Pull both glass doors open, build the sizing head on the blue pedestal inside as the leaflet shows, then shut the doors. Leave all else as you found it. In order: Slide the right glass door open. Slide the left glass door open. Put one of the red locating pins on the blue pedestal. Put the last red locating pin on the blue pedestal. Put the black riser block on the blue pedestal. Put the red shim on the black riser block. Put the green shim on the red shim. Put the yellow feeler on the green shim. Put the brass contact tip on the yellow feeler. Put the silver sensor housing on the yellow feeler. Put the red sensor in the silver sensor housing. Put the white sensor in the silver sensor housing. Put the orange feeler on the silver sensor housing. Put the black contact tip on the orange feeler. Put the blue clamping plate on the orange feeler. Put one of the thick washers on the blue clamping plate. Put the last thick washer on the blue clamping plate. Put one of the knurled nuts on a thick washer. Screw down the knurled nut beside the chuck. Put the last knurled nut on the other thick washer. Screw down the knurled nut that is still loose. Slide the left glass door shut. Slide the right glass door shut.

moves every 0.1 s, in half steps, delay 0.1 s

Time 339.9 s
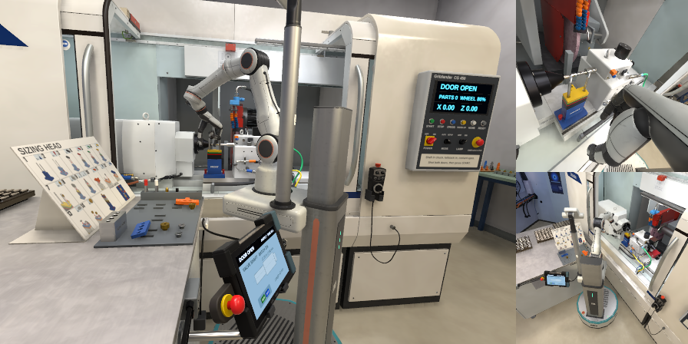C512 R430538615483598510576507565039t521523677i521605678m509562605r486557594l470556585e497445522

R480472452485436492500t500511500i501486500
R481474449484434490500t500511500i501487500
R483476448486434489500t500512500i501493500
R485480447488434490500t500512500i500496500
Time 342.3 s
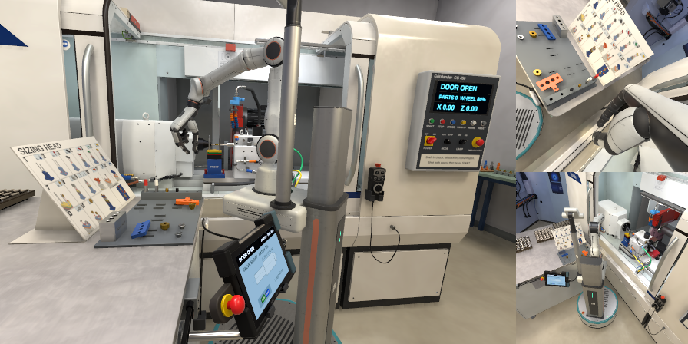C512 R421540547521595523420530448002t521549677i523583678m509562605r486557594l470556584e518440505

R484532428478438513500
R481530427471440514500
R479530426468442516500
R474540426469446513500
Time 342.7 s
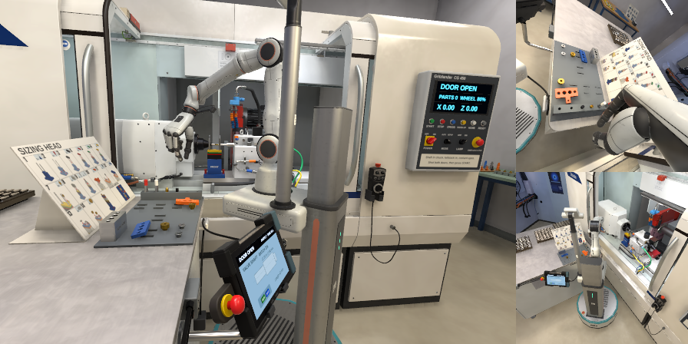C512 R417547531501599514453513413002t521549677i523583678m509562605r486557594l470556584e512441508

R470556426473456509500
R470568435478468504500
R475566450485484501500
R483554466491494500500
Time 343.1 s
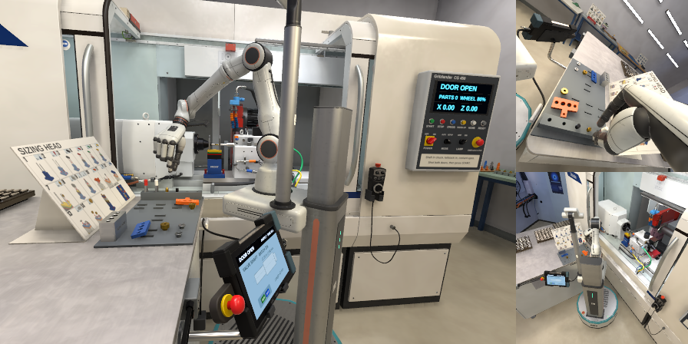C512 R410558515492600495485494401002t521549677i523583678m509562605r486557594l470556584e496444514

R489538479
R495522489
R500510496
hold
